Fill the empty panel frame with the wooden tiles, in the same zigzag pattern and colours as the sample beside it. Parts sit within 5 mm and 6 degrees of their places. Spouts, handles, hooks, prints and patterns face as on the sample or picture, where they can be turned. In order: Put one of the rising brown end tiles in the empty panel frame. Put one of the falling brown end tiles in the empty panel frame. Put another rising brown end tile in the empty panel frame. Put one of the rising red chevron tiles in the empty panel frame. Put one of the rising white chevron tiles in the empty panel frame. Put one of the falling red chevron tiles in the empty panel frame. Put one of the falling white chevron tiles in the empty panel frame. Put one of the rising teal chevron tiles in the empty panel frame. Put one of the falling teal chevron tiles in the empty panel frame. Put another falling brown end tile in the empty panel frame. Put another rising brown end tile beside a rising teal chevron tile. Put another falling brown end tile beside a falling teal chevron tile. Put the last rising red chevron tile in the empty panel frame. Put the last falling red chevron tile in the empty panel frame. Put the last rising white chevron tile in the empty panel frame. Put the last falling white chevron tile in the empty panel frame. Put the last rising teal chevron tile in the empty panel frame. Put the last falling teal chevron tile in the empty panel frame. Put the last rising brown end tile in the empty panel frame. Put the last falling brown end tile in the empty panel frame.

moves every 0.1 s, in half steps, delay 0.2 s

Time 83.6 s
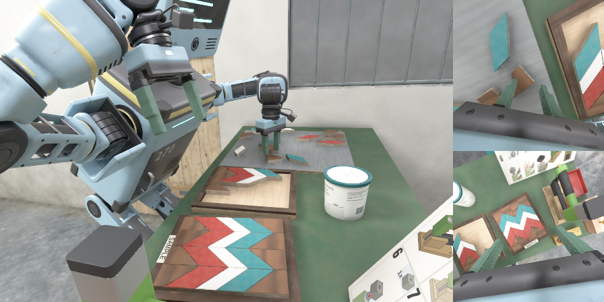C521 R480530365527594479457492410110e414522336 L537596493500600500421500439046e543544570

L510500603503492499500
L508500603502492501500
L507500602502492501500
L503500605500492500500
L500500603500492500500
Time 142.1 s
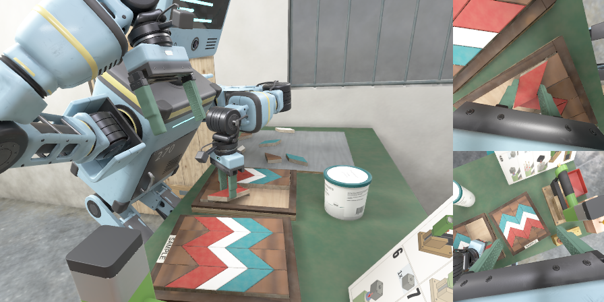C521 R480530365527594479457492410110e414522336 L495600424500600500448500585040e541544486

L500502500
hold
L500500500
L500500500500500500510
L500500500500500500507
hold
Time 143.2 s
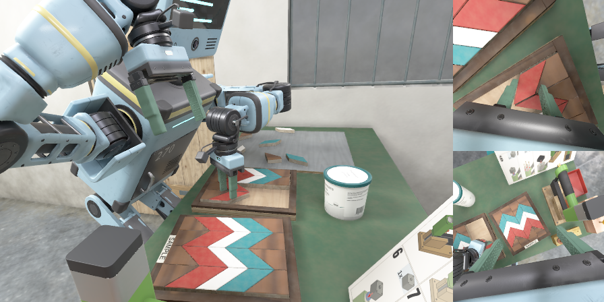C521 R480530365527594479457492410110e414522336 L495600424500600500448500585044e541544486

L539482565500488500500e530484566
L543492580500488500500
L547498586500490500500
L549500588502490501500
L550500589503488499500
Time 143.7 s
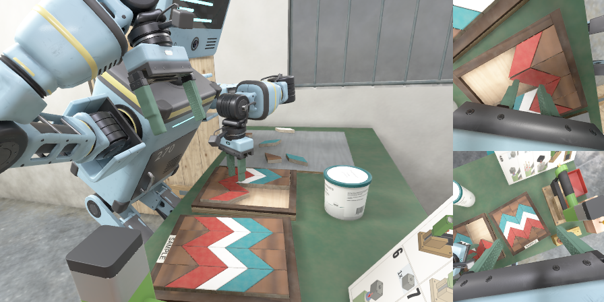C521 R480530365527594479457492410110e414521336 L502593436500600500441500581038e548540501

L549500587501488498500e514500605
L549500587500490500500e505496610
L549500587502490501500
L550500589502488501500
L549502587502488501500
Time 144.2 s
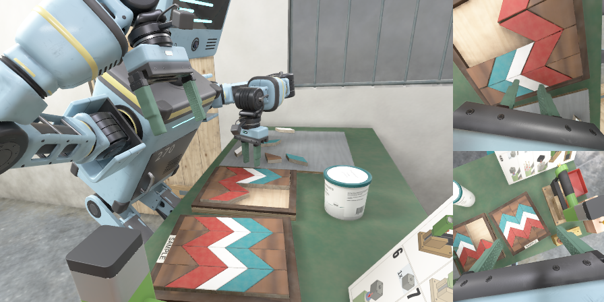C521 R480530365527594479457492410110e414522336 L515593459500600499433501574038e553541530

L549500587501488498500
L549500587501488498500
L549500588500488500500e456504605
L549500588502490501500e450500603
L549500588503490499500e446502592
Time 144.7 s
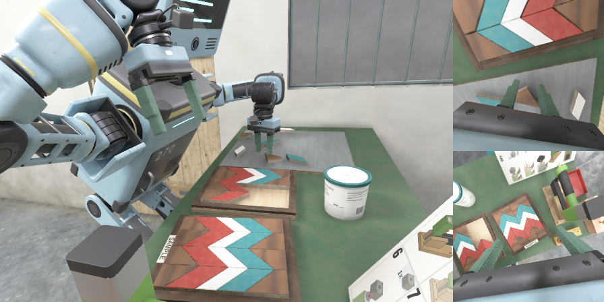C521 R480530365527594479457492410110e414522336 L529593483500600500425500566038e547544561

L549500587501488498500
L551500587500488500500
L547500581502488501500
L543500575502488501500
L532502556501492498500
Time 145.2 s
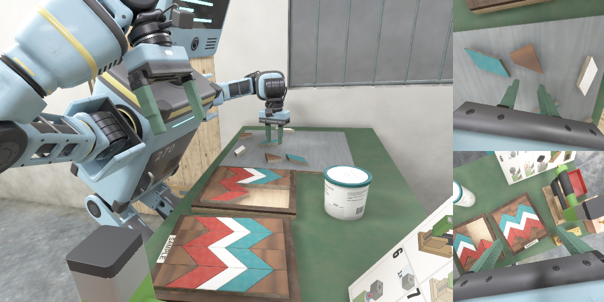C521 R480530365527594479457492410110e414522336 L543593509500600499418500557038e532545585

L521502539501494498500
L511502520
hold
hold
L500500500
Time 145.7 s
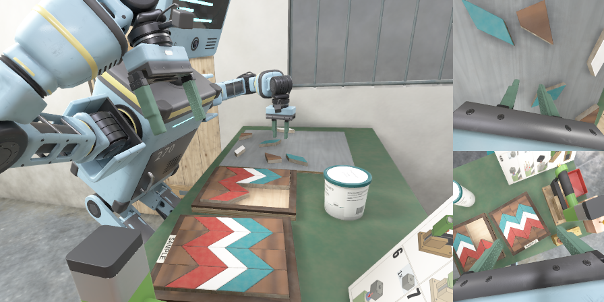C521 R480530365527594479457492410110e414522336 L551594522500600500414500551038e523546594

hold
B498499500
B490495500
B478489500
B465482500
B456477500
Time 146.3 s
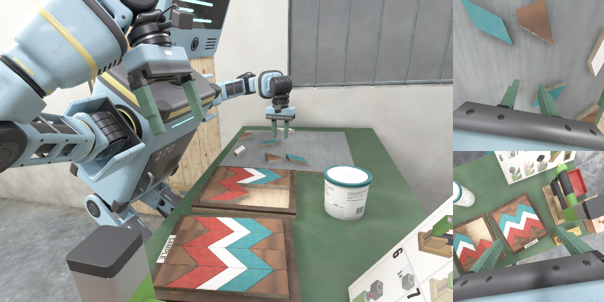C521 R479530365527594479457492410110e412522336 L550594523500600500414500551038e521546594

B450474500
B448473500
B451474500
B459479500
B469484500
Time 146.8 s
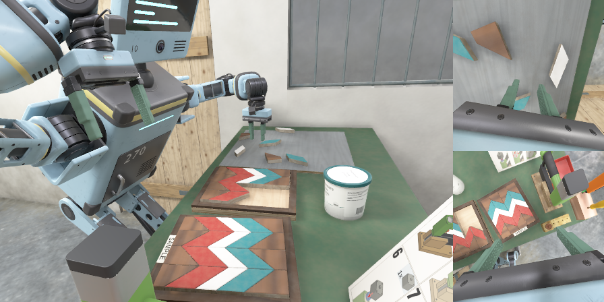C521 R452530363527594479457492410110e386522335 L523594521500600500414500551038e495546593

B482491500
hold
hold
hold
hold
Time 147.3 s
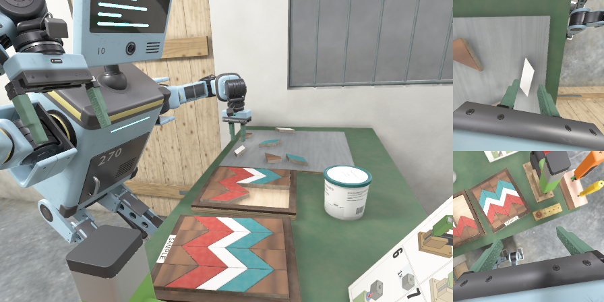C521 R435530363527594479457492410110e370522335 L506593521501600500414500551038e479546593

hold
hold
hold
L500512500
L501524498
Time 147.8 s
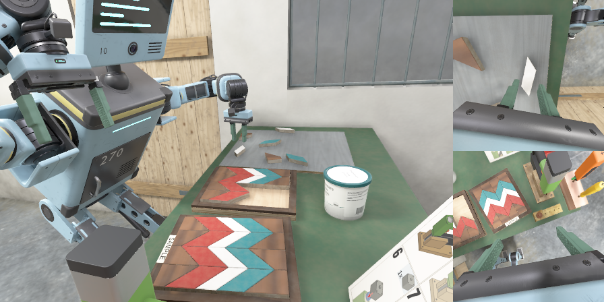C521 R436530363527594479457492410110e370522335 L507594521500600500414500551038e479546593

L501528498
L503526499
L502520501
L500512500
L500506500
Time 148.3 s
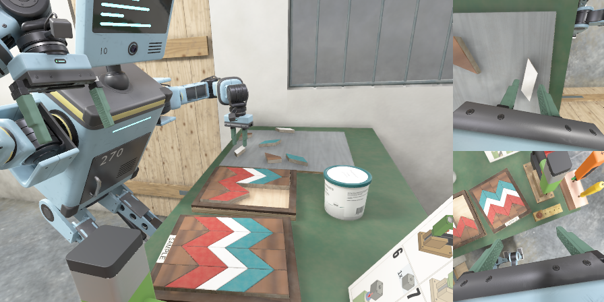C521 R436530363527594479457492410110e370522335 L508599521500600500414500551038e479547592

hold
hold
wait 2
L499506502500498500500
L497514503
L497516503
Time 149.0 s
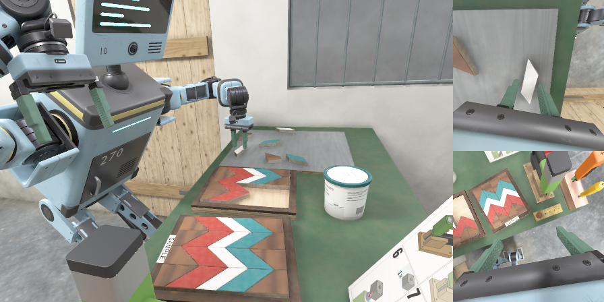C521 R436530363527594479457492410110e370522335 L508601521500600500414500551038e479548592

L500512500
L501508498
hold
hold
L500500500500500500485
